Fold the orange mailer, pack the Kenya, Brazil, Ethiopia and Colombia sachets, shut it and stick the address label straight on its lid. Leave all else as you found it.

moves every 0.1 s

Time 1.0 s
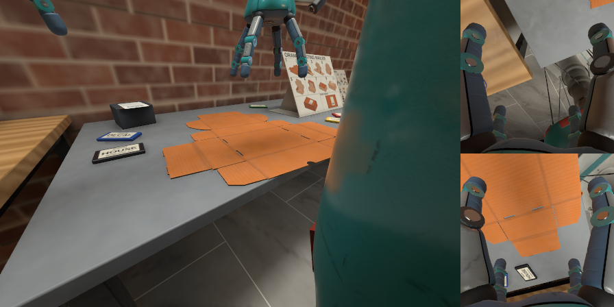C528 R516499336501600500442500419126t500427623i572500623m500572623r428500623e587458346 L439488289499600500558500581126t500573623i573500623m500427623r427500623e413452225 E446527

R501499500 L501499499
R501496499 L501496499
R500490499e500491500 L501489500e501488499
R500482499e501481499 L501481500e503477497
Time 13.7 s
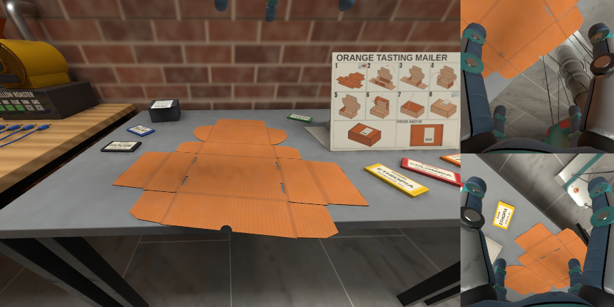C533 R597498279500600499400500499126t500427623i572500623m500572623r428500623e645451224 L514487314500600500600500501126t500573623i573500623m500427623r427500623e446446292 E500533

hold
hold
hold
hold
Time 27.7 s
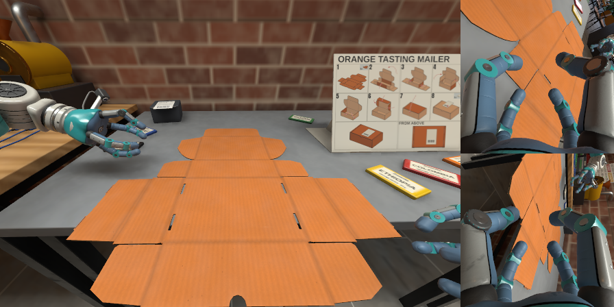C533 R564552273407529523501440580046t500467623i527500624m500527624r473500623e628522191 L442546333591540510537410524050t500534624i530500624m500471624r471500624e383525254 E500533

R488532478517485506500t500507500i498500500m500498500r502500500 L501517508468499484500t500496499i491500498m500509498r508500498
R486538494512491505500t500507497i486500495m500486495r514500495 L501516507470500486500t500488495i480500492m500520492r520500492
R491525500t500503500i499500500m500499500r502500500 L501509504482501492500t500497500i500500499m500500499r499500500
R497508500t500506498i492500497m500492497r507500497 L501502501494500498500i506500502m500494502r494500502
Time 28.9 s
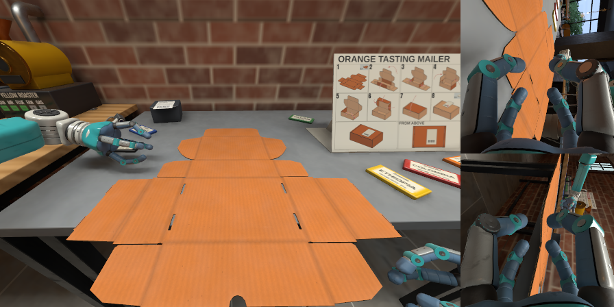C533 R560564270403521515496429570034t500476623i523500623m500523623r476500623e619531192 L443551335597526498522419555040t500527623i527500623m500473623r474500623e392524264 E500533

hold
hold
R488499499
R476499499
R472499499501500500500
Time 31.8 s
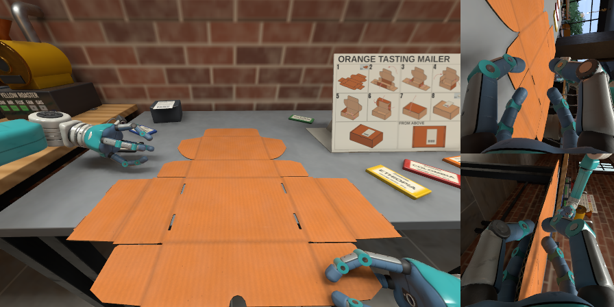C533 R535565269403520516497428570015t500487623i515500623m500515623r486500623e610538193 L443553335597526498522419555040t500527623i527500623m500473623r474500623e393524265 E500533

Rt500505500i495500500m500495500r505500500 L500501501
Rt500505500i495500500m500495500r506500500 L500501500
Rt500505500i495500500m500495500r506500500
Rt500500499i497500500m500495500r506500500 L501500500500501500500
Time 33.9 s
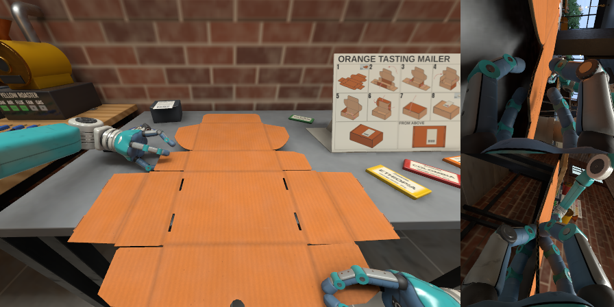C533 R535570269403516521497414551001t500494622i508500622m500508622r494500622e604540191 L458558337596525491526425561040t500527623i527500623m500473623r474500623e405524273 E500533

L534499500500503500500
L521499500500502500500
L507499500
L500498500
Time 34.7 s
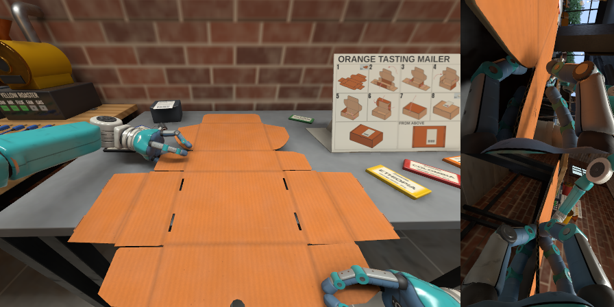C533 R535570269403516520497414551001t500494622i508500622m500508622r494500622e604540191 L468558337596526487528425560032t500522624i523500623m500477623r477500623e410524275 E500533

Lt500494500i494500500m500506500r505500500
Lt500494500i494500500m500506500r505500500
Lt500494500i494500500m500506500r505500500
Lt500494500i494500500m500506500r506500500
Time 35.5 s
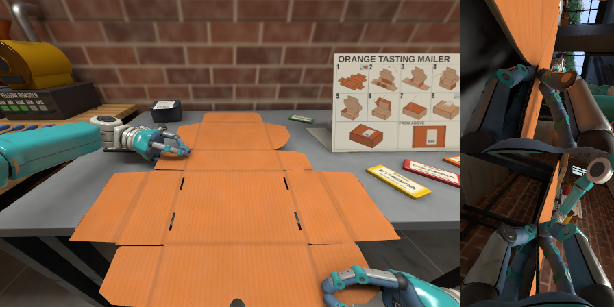C533 R535570269403516521497414551001t500494622i508500622m500508622r494500622e604540191 L468558337596526487528425560008t500508624i511500624m500487624r489500623e410524275 E500533

Lt500499500i498500500r506500500
Lt500500499i499500499r505500500
Lr507500499
Lt500486493i481500490m500515492r516500490
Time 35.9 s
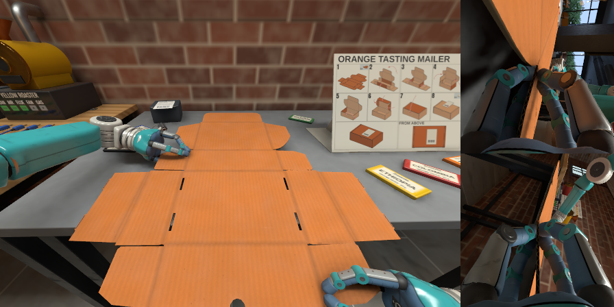C533 R535570269403516521497414551001t500494622i508500622m500508622r494500622e604540191 L468558337596526487528425560010t500509624i512500624m500486623r492500624e410524275 E500533

Lt500476485i468500477m500529480r528500477
R500498500499500500500 Lt500471478i461500465m500536470r535500464
R500493499491500501500 L500500500502500501500t500472477m500533472
R500487499483499501500 L500501500506500502500i464500467m500531474r534500467
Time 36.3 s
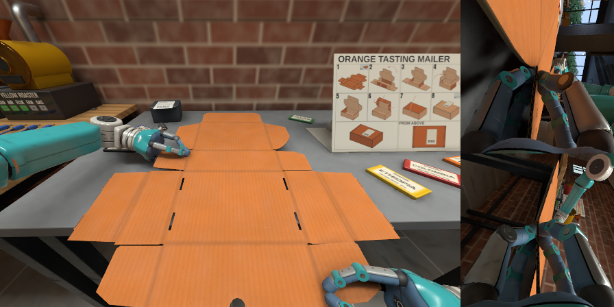C533 R535568269403517519497419559001t500494622i508500622m500508622r494500622e605540191 L468558337596527488529424559001t500506623i508500623m500491621r494500623e410524275 E500533

R501484500478500502500 L499500498512499503500r534500466
R501483501475501503500 L499497497517499503500
R500481502470501505500 L500495495520499503500e482509482
R500480505467501506500 L501495494522498504500
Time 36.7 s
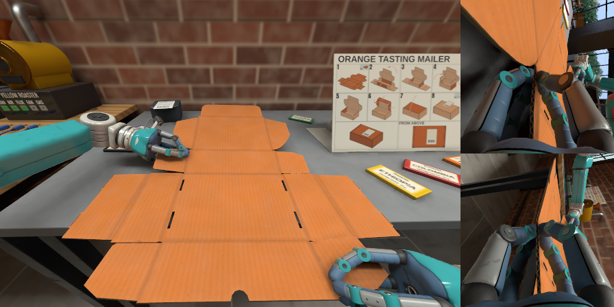C533 R535561270402518512501450586001t500494622i507500622m500509622r494500622e612537196 L468558336594533498532413538000t500505623i509500623m500492621r494500623e404527269 E500533

R499481508465502505500e517493521 L500494492524498504500m500529475
R499482509464503505500e516493521 L501492490526499503500
R499484511464505506500e512495519 L501491488528501500500
R499487513465505505500 L501491488528503497500
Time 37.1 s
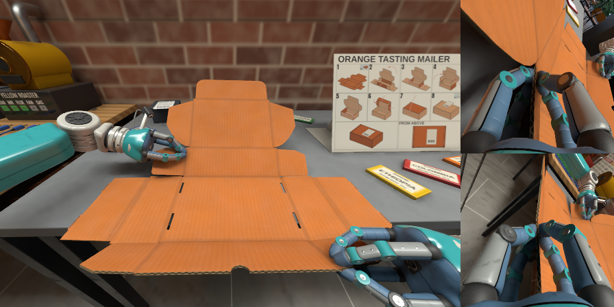C533 R535554274402516507507501600001t500494622i507500622m500509622r494500622e619535204 L467555333593534511534406503000t500505623i508500623m500492621r494500623e398532258 E500533

R499488515465505503500 L501493488527506495500
R499490516464504502500 L501494487527508495500
R499492517465502501500 L501496488525509495500
R499494518465501500500i468500470m500465467r533500469 L501497488524510496500i464501466m499529476r534501466
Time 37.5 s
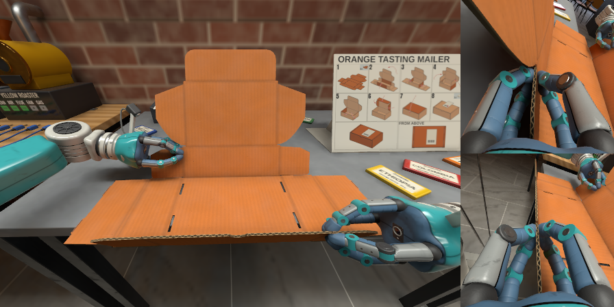C533 R535550281401517502511551585001t500494622i507500622m500509622r494500622e623532215 L467553328597522511525410463000t500505623i508500623m500492621r494500623e399537252 E500533

R500498518465501500500 L502498489523510497500t500472476i464501466r534501466
R500501518465501500500 L502498490521510498500i464501466r534501466
R500504517465505498500 L502500491518508499500i464501467m499528477r534501467
R500506515465511496500 L502500493515507500500i464501467m499528477r534501466
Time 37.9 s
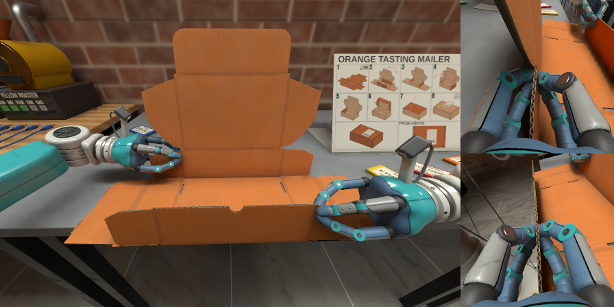C533 R535550289402518499515586549001t500494622i507500622m500508622r494500622e625529228 L468552324598518504516425436000t500505623i508500623m500492621r494500623e401538251 E500533

R499508512466517493500e513484511 L501500494510505500500i464502466m499528477r534501466
R499509510467519489500 L501500497506503500500i464502467m499528477r534502466
R500508509470518487500 L501501498503502500500i464502467m499528477r534502466
R499508507474515487500 Li464502467m499528478r534502466
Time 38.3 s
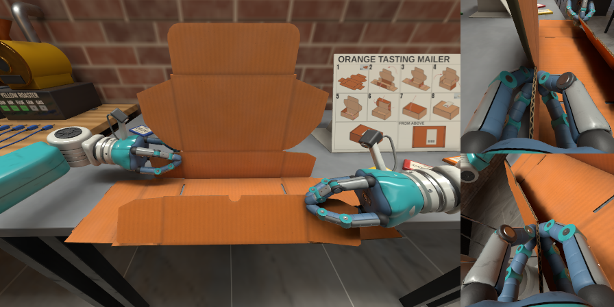C533 R534553294408536512537593499001t500494622i508500622m500508622r494500622e632520235 L468552323599517502513430430000t500505623i508500623m500492621r494500623e401538251 E500533

R500507505481511490500 Li464502467m499528478r534502466
R500505502487507493500 Li464502467m499528478r534502466
R501502498501499500500 Li464502467m499528478r534502466
R502499494515492507500 Li464502467m499528478r534502466
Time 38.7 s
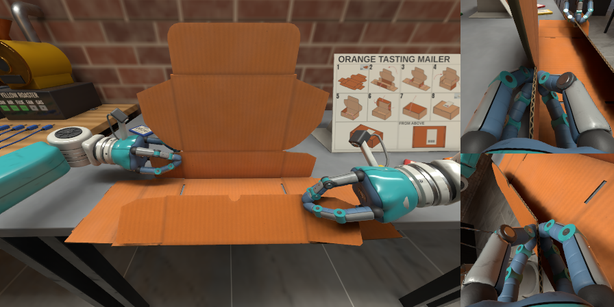C533 R534553295410541512540591490001t500494622i508500622m500508622r494500622e634514241 L468552323599517501513430430000t500505623i508500623m500492621r494500623e401538251 E500533

R502497489525486512500e483539464 Li464502466m499528478r534502466
R502496485533481514500e476542465 Lt499471475i464502467m499528478r534502466
R502496483537479512500e477531477 Li464502467m499527478r534502466
R501497482539480508500 Li464502467m499527478r534502466
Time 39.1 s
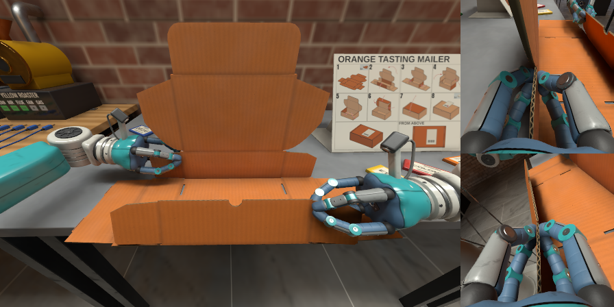C533 R535550289402520500518588544001t500494622i508500622m500508622r493500622e626528229 L468552323599517501513430430000t500505623i508500623m500492621r494500623e401538251 E500533

R501499481539487504500 Lt499471475i464503467m499527479r534502466
R501501480537495501500 Lt499471475i464503467m499527479r534502466
R501503481533499500500 Lt499471475i464503467m499527479r534503466
R501504485529500500500 Lt499471475i464503467m499527479r534503466
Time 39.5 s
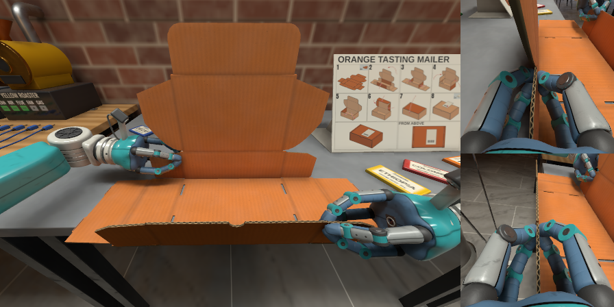C533 R535550281401516502511555583001t500494622i508500622m500508622r493500622e623532219 L468552323599517501513430430000t500505623i508500623m500492621r494500623e401538251 E500533

R501504492518500499500 L500500500i464503467m499527480r534503466
Li464503467m499527480r534503466
R501502500 Li464503467m499527480r534503466
L500500500i464503467m499527480r534503466
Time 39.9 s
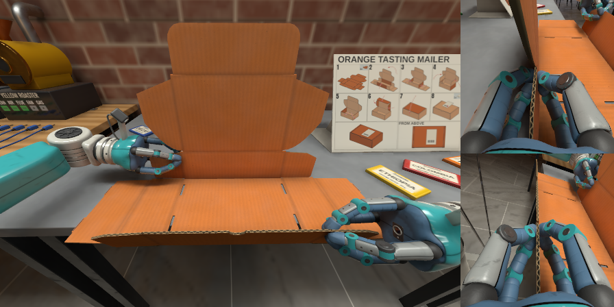C533 R535550280401517503511546588001t500494622i508500622m500508622r493500622e622533214 L468552323599517501513430430000t500505623i508500623m500492621r494500623e401538251 E500533

Lt499471474i464503467m498526480r534503466
Rt500519486i473501479m500471476r527501478 Lt499471474i464503467m498526480r534503466
R502501500t500507496i490500494m500489493r510500494 Lt499471474i464503467m498526480r534503466
R504501500t500499500i501500500m500501500r499500500 Lt499471474i464503467m498526480r534503466
R508500500t500498500i502500500m500502500r498500500 Lt499471474i464503467m498526480r534503466
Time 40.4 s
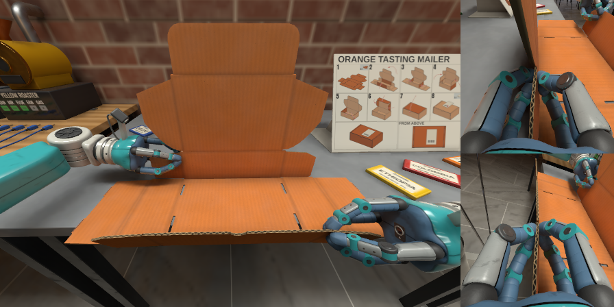C533 R536550280402517503511546588005t500492623i510500623m500510623r492500623e622533214 L468552323599517501513430430000t500505623i508500623m500492621r494500623e401538251 E500533

R513499500t500497500i502500500m500503500r497500500 Lt499471474i464503467m498526480r534503466
R517498499500499500500t500497499i503500499m500503499r497500499 L499500500501500501500t499471474i464503467m498526481r535503466
R520498499500497500500t500487499i513500500m500512499r488500500 Lt499471474i464503467m498526481r535503466
R522497500500497500500t500479499i520500500m500523499r480500500 Lt499471474i464503467m498526481r535503466
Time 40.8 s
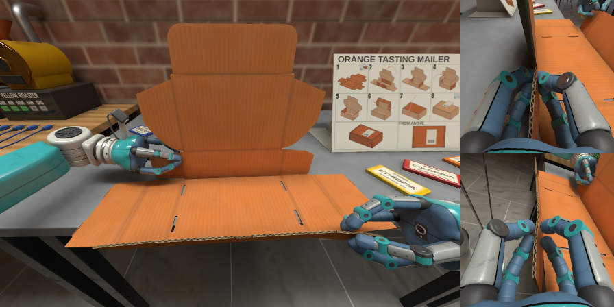C533 R543550280401517501509546588022t500483623i517500622m500518622r485500623e625531213 L468552323599517501513430430000t500505623i508500623m500492621r494500623e401538251 E500533

R521497500500497499500t500473500i526500501m500527500r474500501 Lt499471473i464503467m498525480r535503465
R520498501500497498500t500474501i528500501m500528501r471500501 Lt499471473i464503467m498525481r535503465
R519498502501497498500t500475500i529500500m500527500r471500500 Lt499471473i464503467m498525481r535503465
R519497504501497497500t500478500i524500499m500523500r474500499 Lt499471473i464503467m498525481r535503465
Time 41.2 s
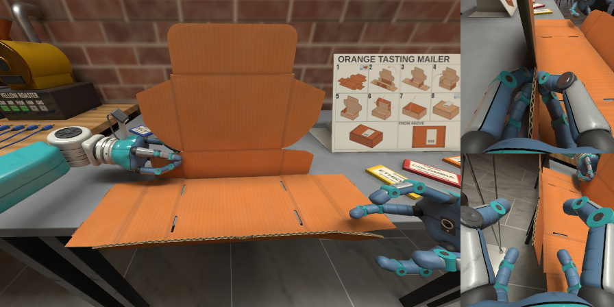C533 R552549280402520497506545589088t500450623i549500624m500551623r452500624e628527214 L468552323599517501513430430000t500505622i508500623m500492621r494500623e401538251 E500533

R518497505501497496500i516500499m500514500r483500499 Lt499471473i464504467m498525481r535503465
R516497506502497496500 Lt499471473i464504467m498525481r535503465
R513497508502498495500i503500500 Lt499470473i464504467m498525481r535503465
R506497513503499492500 Lt499470473i464504467m498525482r535503465
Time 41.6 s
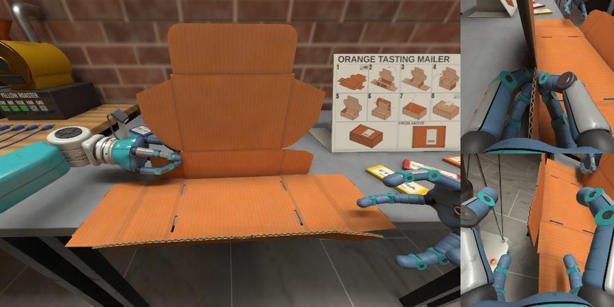C533 R559548284404527494507542590108t500439623i560500623m500560623r440500623e631523217 L468552323599517501513430430000t500505622i508500623m500492621r494500623e401538251 E500533

R500496518504499490500 Lt499470473i464504467m498525482r535503465
R497496520504499489500 Lt499470473i464504467m498524482r535504465
R496497520505499489500 Lt499470473i464504467m498524482r535504465
R496497520505499489500 Lt499470473i464504467m498524482r535504465
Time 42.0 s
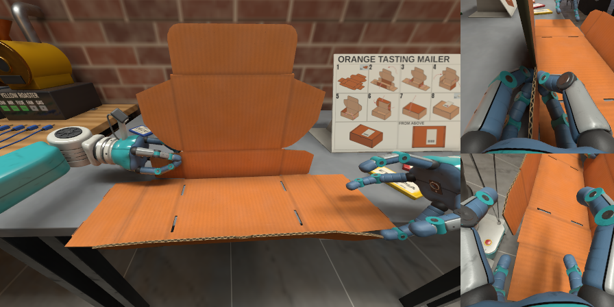C533 R558548293410543495511534593108t500439623i561500623m500560623r440500623e633520227 L468552323599517501513430430000t500505622i508500623m500492621r494500623e401538251 E500533

R496496520505500489500 Lt499470473i464504468m498524483r535504465
R496496519505500488500 Lt499470473i464504468m498524483r535504465
R496496519505499488500 Lt499470473i464504468m498524483r535504465
R496496520504499489500 Lt499470473i464504468m498524483r535504465
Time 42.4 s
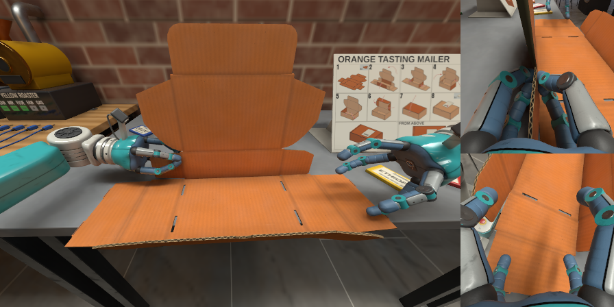C533 R556547301419559498516525596108t500439623i561500623m500560623r440500623e633516237 L468552323599517501513430430000t500505622i508500623m500492621r494500623e401538251 E500533

R496497520504500489500 Lt499470473i464504468m498524483r535504465
R496497519505500489500 Lt499470473i464504468m498524483r535504465
R495496520505499489500 Lt499470473i464504468m498524483r535504465
R495496520505499489500 Lt499470472i464504468m498523483r535504465
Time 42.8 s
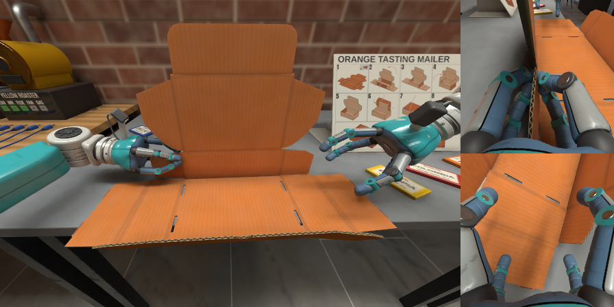C533 R555546310430571502518515597108t500439623i561500623m500560623r439500623e631513247 L468552323599517501513430430000t500505622i508500623m500492621r494500623e401538251 E500533

R495497518504500490500 Lt499470472i464504468m498523483r535504465
R490501513502504493500 Lt499470473i464504468m498523484r535504465
R484506507499507497500 Lt499470472i464504468m498523484r535504465
R479508501 Lt499470472i464504468m497523484r535504465
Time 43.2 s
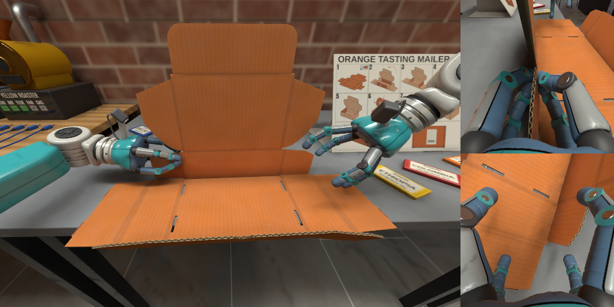C533 R549548315437577507525512596108t500439623i561500623m500560623r439500623e628513254 L468552323599517501513430430000t500505622i508500623m500492621r494500623e401538251 E500533

R477509497 Lt499470472i465504468m497523484r535504465
R481509495 Lt499470472i465504468m497523484r535504465
R487507495 Lt499470472i465505468m497523484r535504465
R494507496 Lt499470472i465505468m497523484r535504464
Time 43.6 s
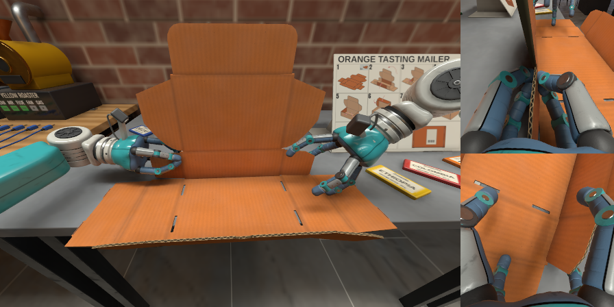C533 R542552314436577507525512596108t500439623i561500623m500561623r439500623e624517256 L468552323599517501513430430000t500505622i508500623m500491621r494500623e401538251 E500533

R498507498 Lt499470472i465505469m497523485r535504465
R499505499 Lt499470472i465505469m497522485r535504465
R499504499500500500500 Lt499470472i465505469m497523485r535504465
Lt499470472i465505469m497523485r535504465
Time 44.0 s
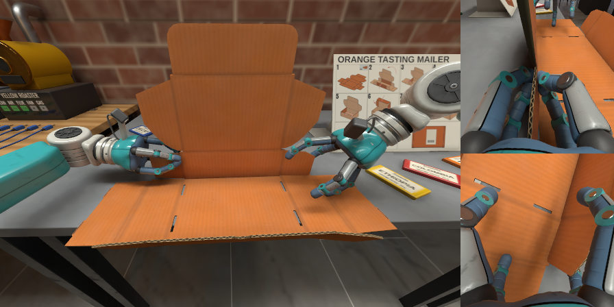C533 R542553314438578507526512596108t500439623i561500623m500561623r442500623e624517256 L468552323599517501513430430000t500505622i508500623m500491622r494500623e401538251 E500533

Rr497500500 Lt499470472i465505469m497523485r535504465
R498502499r496500500 L500500500t499470472i465505469m497522485r535504465
R498495499r495500500 Lt499470472i465505469m497522485r535504465
R499490500 Lt499470472i465505469m497522485r535504465
R501494505500498501500r498500500 Lt499470472i465505469m497522485r535504465
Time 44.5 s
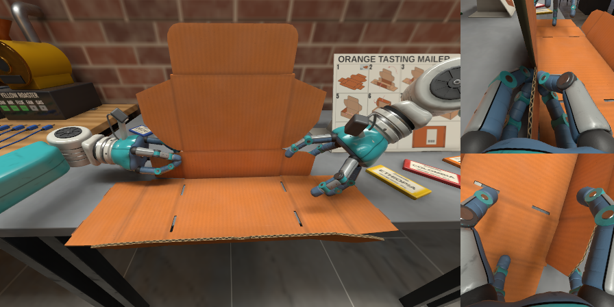C533 R542551314437578507525512596108t500439623i561500623m500561623r438500623e624516256 L468552323599517501513430430000t500505622i508500623m500491622r494500623e401538251 E500533

R502503509500497501500r501500500 Lt499470472i465505469m497522485r535504465
R501507506 Lt499470472i465505469m497522485r535505465
R500507499501497500500 Lt499470472i465505469m497522485r535505465
R499505491503489501500 Lt499470471i465505469m497522485r535505464
